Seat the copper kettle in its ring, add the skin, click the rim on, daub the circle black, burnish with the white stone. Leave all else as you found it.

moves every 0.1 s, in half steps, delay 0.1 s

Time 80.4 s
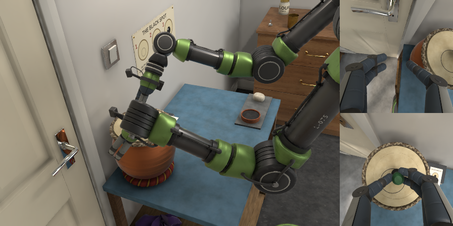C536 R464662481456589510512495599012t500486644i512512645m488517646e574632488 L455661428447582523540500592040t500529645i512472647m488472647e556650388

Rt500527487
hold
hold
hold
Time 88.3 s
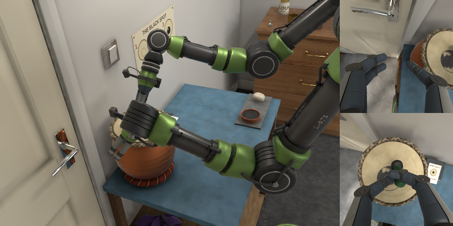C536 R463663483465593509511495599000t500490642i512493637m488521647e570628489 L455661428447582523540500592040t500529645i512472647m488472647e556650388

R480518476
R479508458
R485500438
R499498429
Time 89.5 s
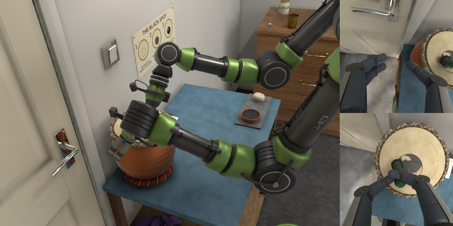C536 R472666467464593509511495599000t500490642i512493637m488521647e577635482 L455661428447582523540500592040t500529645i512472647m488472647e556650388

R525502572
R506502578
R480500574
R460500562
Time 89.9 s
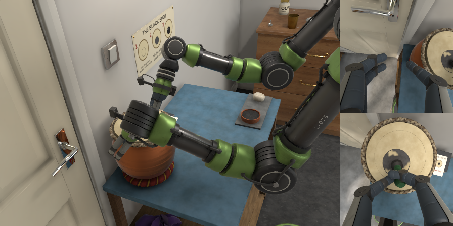C536 R476667477464593508511495599000t500490642i512493637m488521647e581638486 L455661428447582523540500592040t500529645i512472647m488472647e556650388

R441498544
R436498525
R453498499
R481496480
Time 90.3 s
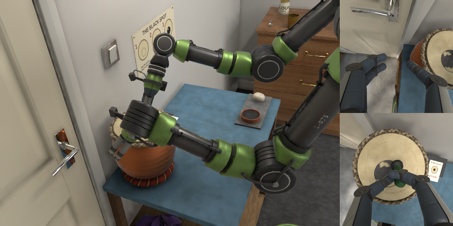C536 R467667484465593508511495599000t500490642i512493637m488521647e574632489 L455661428447582523540500592040t500529645i512472647m488472647e556650388

R513498476
R534498482
R544498484
R545500478
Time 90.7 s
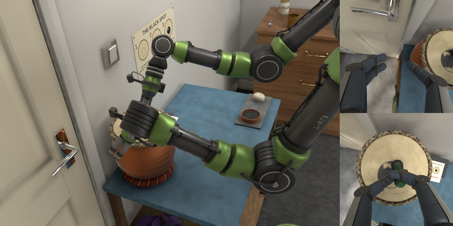C536 R468667481464593509511495599000t500490642i512493637m488521647e574632488 L455661428447582523540500592040t500529645i512472647m488472647e556650388

R536500468
R524498460
R509498453
R495498452
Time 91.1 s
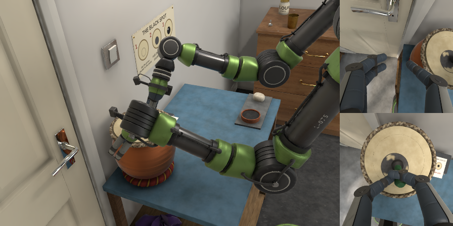C536 R473667476464593509511495599000t500490642i512493637m488521647e578636486 L455661428447582523540500592040t500529645i512472647m488472647e556650388

R481498458
R469498468
R461498482
R456498496
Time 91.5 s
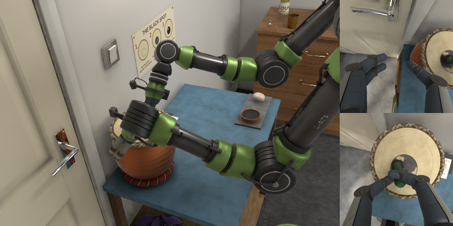C536 R470666470465593509511495599000t500490642i512493637m488521647e576634483 L455661428447582523540500592040t500529645i512472647m488472647e556650388

R457498512
R461498525
R473500538
R483498546
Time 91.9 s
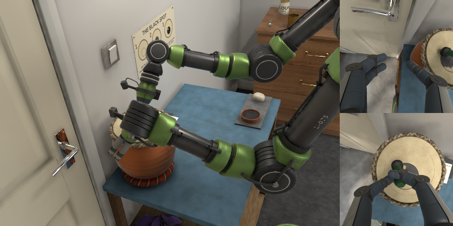C536 R463666471465593509511495599000t500490642i512493637m488521647e571629483 L455661428447582523540500592040t500529645i512472647m488472647e556650388

R501498549
R512494547i500490493m500453467
R518476534
R522456522
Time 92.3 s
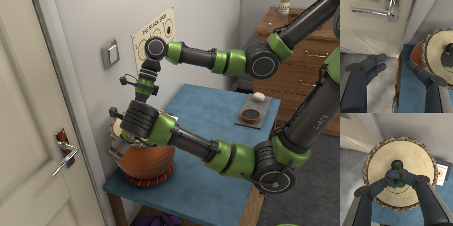C536 R462666478465593508511495599000t500490642i512493637m488521647e569627487 L455661428447582523540500592040t500529645i512472647m488472647e556650388

R542446524
R569446531
R592454540
R602460543t500529483i500490492
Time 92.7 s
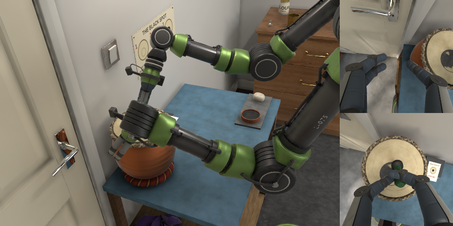C536 R469659482464593508511495599000t500490642i512493637m488521647e572630488 L455661428447582523540500592040t500529645i512472647m488472647e556650388

R592468542
R575476532
R549484521
hold
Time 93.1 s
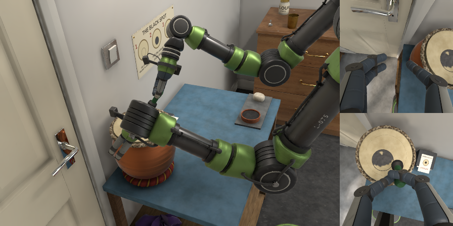C536 R482654488464593508511495599000t500490642i512493637m488521647e581638491 L455661428447582523540500592040t500529645i512472647m488472647e556650388

Ri500489491
hold
hold
R492504486
R481512472
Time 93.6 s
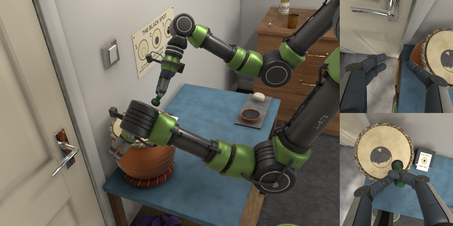C536 R484653489464593509511495599000t500490642i512492637m488521647e583639491 L455661428447582523540500592040t500529645i512472647m488472647e556650388

R471518460
R466520453
R462520450
R462520450i500488490
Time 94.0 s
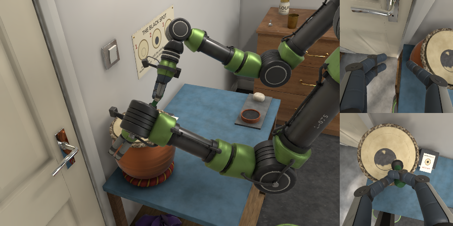C536 R480656484465593509511495599000t500490642i512492637m488521647e581638489 L455661428447582523540500592040t500529645i512472647m488472647e556650388

R464522451
R464522451
R462522450
R464522451
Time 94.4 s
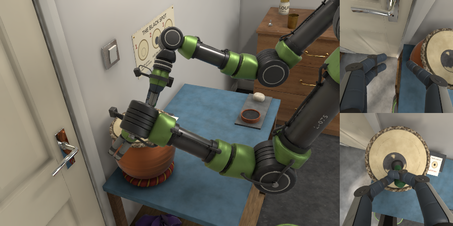C536 R474659476465593509511495599000t500490642i512492636m488521647e577635486 L455661428447582523540500592040t500529645i512472647m488472647e556650388

R464522451
R468520455
R476522465
R491522482
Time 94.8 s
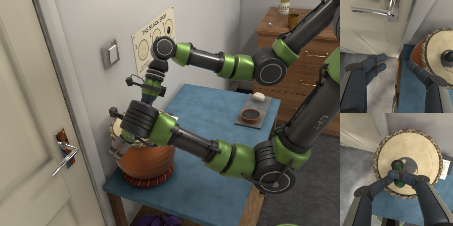C536 R468663468465593509511495599000t500490642i512492636m488521647e573632482 L455661428447582523540500592040t500529645i512472647m488472647e556650388

R521520496
R549512511
R564506528
R562502548i500493495
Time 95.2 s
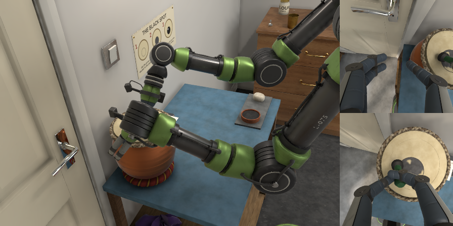C536 R468666466464593509511495599000t500490642i512492636m488521647e575633482 L455661428447582523540500592040t500529645i512472647m488472647e556650388

R545502565
R522502577
R496500579
R470500572
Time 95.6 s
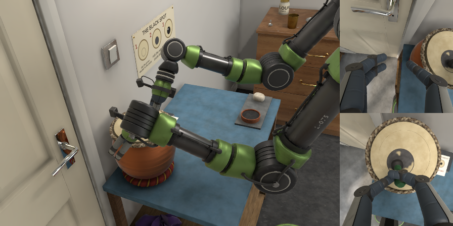C536 R476667474464593508511495599000t500490642i512493637m488521647e581638485 L455661428447582523540500592040t500529645i512472647m488472647e556650388

R449498556
R434498537i500491494
R427496511
R428496484
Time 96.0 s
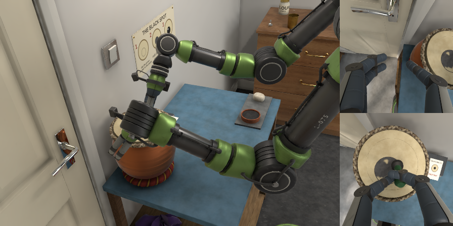C536 R469667484465593508511495599000t500490642i512493637m488521646e575633489 L455661428447582523540500592040t500529645i512472647m488472647e556650388

R439496458
R456496439i500491493
R481498427
R504498425
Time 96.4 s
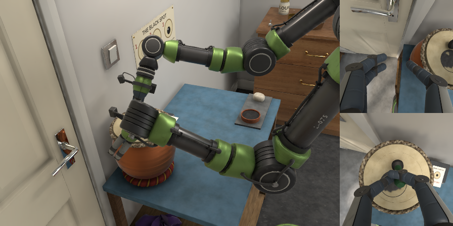C536 R459667480465593509511495599000t500490642i512492637m488521647e567624488 L455661428447582523540500592040t500529645i512472647m488472647e556650388

R523498451i500492494m500454468
R529498485
R521498518
R509498538
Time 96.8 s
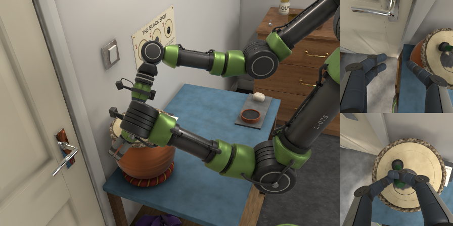C536 R460666471464593509511495599000t500490642i512492637m488521647e568626484 L455661428447582523540500592040t500529645i512472647m488472647e556650388

R507498548m500453467
R513498551
R526498544
R540498534
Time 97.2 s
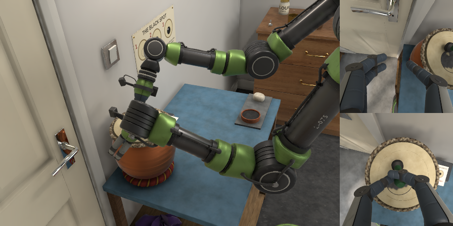C536 R461666477464593509511495599000t500490642i512492637m488521647e569627486 L455661428447582523540500592040t500529645i512472647m488472647e556650388

R549498519i500491493
R552500504
R549500487
R542500473
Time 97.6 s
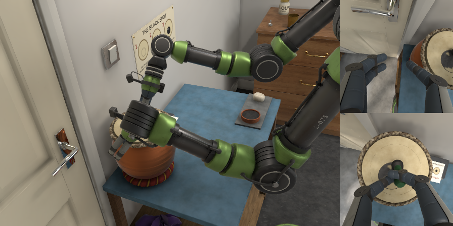C536 R467666481464593508511495599000t500490642i512492637m488521647e574632488 L455661428447582523540500592040t500529645i512472647m488472647e556650388

R530500461
R515498454i500492494m500454468
R499498453m500453467
R484498454
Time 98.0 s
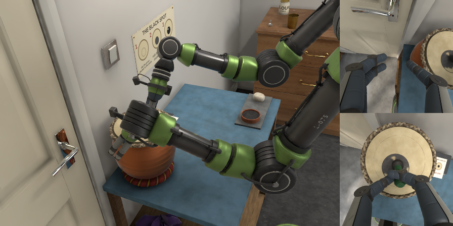C536 R473667476464593509511495599000t500490642i512492637m488521647e578636486 L455661428447582523540500592040t500529645i512472647m488472647e556650388

R470498464
R462494477
R471476491
R491454504
